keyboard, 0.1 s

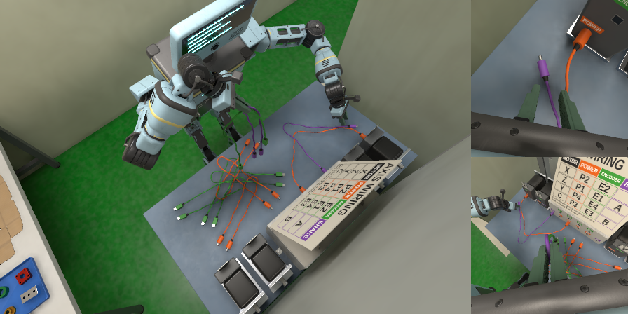R -11 652 480, 62 79 0, 1 0 -100, 5. L 480 1143 739, 45 86 -24, -47 0 -88, 31. Base. Camera 1198, -6 90 43, 100 7 0

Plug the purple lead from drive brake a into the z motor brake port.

R> x5 L> d4 f2 s1 q2 x3
